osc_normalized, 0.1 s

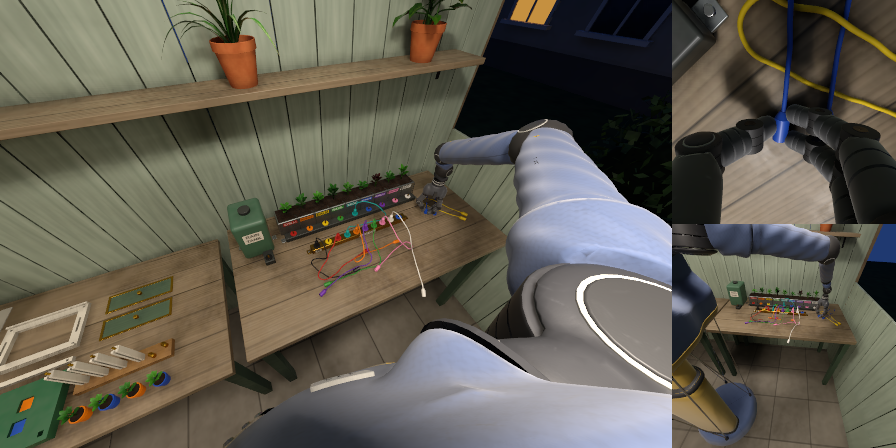R 735 -845 861, 0 0 -100, -66 -75 0, 8, tips 0 -19 175, 15 11 178, -15 11 177. Base. Camera 129 -41 1736, 61 -26 -75, -40 -92 0

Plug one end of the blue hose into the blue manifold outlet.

[0.000, 0.000, 0.000, 0.000, 0.000, 0.000, 1.00, 0.000, 0.000, 0.000, 0.000, 0.000, 0.000, 0.000, 0.000, 0.000, 0.000, 0.000, 0.000]
